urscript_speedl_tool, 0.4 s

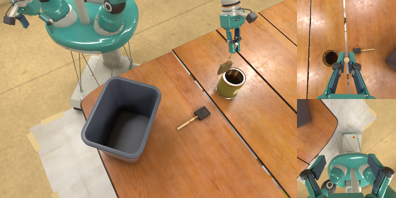R -401 617 638, 0 100 0, -97 0 24, 96. L 323 664 585, 25 82 -52, -91 1 -42, 9. Camera 1796, 0 88 48, 100 0 0

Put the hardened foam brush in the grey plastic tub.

speedl(in_tool([0.000, 0.000, 0.000, 0.00, 0.00, 0.00]), a=5) # right
rq_move(0) # right
speedl(in_tool([0.061, 0.216, -0.073, -0.22, 0.02, 0.29]), a=5) # left
rq_move(255) # left
